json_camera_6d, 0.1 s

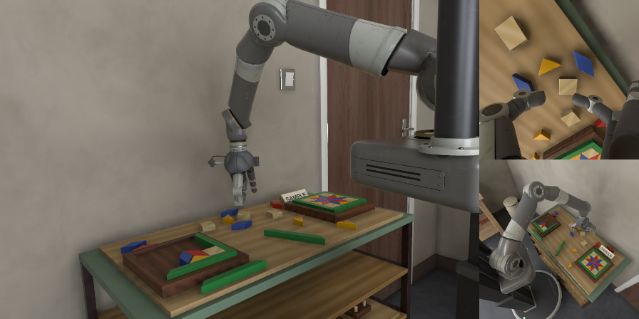R 7 142 1179, 6 99 14, 14 -15 98, 45, tips 0 -35 158, 30 124 157, 0 33 160, -30 125 156. Base. Camera 1182, -5 -99 -14
{"arm": {"position": [0.007, 0.142, 1.179], "rotation": [-0.988, 0.039, 0.147, 0.140, -0.148, 0.979], "gripper": 0.045, "thumb": [0.000, -0.035, 0.158], "index": [0.030, 0.124, 0.157], "middle": [0.000, 0.033, 0.160], "ring": [-0.030, 0.125, 0.156]}, "base": [0.000, 0.000, 0.000]}

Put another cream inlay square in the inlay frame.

{"arm": {"position": [0.013, 0.138, 1.198], "rotation": [-0.994, 0.034, 0.103, 0.097, -0.148, 0.984], "gripper": 0.045, "thumb": [0.000, -0.036, 0.158], "index": [0.030, 0.124, 0.158], "middle": [0.000, 0.033, 0.161], "ring": [-0.030, 0.125, 0.156]}, "base": [0.000, 0.000, 0.000]}
